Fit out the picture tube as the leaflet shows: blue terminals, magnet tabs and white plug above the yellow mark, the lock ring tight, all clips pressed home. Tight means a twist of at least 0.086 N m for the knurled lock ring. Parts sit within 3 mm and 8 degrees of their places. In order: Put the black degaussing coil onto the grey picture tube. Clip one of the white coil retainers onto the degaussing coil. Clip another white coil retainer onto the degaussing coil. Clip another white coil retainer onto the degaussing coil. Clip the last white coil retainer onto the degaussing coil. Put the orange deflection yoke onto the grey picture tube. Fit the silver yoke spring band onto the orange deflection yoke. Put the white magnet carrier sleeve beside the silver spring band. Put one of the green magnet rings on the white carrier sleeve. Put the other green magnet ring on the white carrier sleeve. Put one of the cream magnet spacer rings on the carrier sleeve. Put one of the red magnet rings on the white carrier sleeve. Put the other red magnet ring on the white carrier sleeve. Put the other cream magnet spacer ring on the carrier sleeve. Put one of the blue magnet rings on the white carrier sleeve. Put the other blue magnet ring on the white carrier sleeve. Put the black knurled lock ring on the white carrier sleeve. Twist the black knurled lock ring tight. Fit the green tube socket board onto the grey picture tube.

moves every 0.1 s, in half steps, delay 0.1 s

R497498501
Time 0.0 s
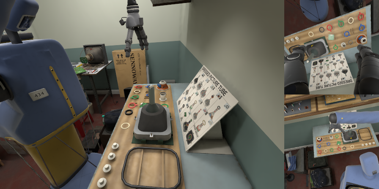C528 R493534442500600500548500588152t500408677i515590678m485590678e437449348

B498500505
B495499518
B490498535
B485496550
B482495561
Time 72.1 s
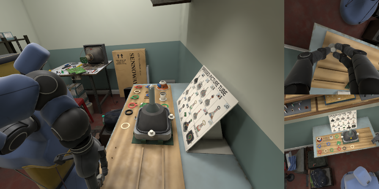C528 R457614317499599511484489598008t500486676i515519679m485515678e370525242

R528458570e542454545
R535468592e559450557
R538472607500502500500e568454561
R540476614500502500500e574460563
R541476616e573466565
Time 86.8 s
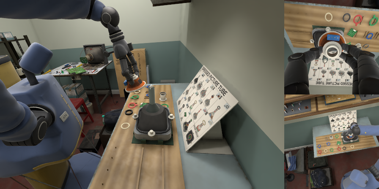C528 R487559398524597498511499599049t500464676i515536678m485535678e409480305

R497496486
R497496497
hold
hold
hold
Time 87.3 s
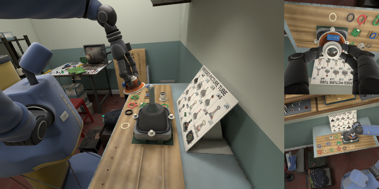C528 R486558393524597497512500599049t500464676i515536678m485535678e407480302

hold
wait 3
R498494504
hold
R497496503
hold
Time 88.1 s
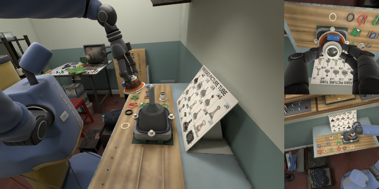C528 R486558393524597497512500599049t500464676i515536678m485535678e407480302

hold
R511490500501498498500
R526484500500498496500
R542482498500498494500
R551484497500498494500e513504505
R556492495500498494500e517504507
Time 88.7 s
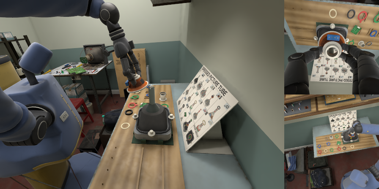C528 R492556393526596498511500599049t500464676i515536678m485535678e408480303

R556498495e522504509
R549506496501500503500e531508513
R540514497502500512500
R531524498502500520500
R522528500503500525500
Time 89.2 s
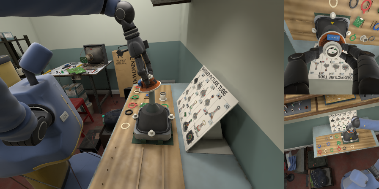C528 R506558391524597499510499599049t500464676i515536678m485535678e415482307

R515528500503500525500
R508524501502500522500
R504520502502500516500
R500518500500502511500
R498516499500500506500
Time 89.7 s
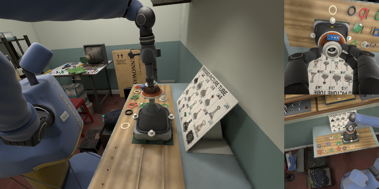C528 R509566391504600501510499599049t500464676i515536678m485535678e425484313

R497516501500500504500e513508499
R498520504e513510495
R498524504e515512489
R499532502500500500500e518518483
R497538501e521522481
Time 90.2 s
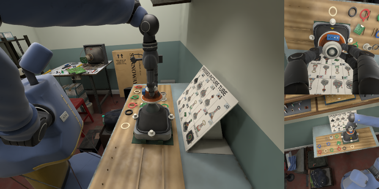C528 R509572390500600501511499599049t500463677i515536678m485534678e429486312

R497544501e521524481
R499544502e521524481
R499536502e518522483
R497528501e516518487
R497520503e513514490
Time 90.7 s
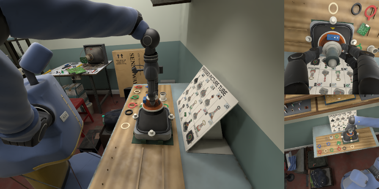C528 R510584390500600501511499599049t500463677i515536678m485534678e433491308

R497514503e510510491
hold
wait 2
R499498502m500491498
Rt500504501i500498501m500500501
Rt500483506i500519505m500520505
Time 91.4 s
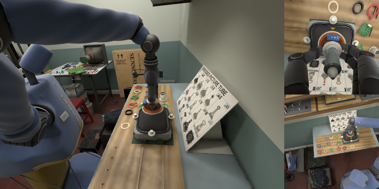C528 R509588390500600501511499599049t500463677i515536678m485534678e435493307

Rt500458504i500539504m500539505
R497500501t500452499i500547499m500548499
Rt500466495i500532496m500532496
Rt500484496i500518496m500520495
Rt500492497i500508497
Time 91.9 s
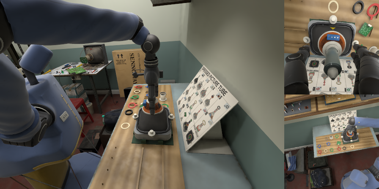C528 R510588390500600501511499599143t500416679i515582681m485581681e435493307

hold
R497494501t500502499i500498499m500497499
R497482501t500511500i500489500m500489500
R497470503t500512500i500488500m500489500
R485470505t500510499i500489499m500490499
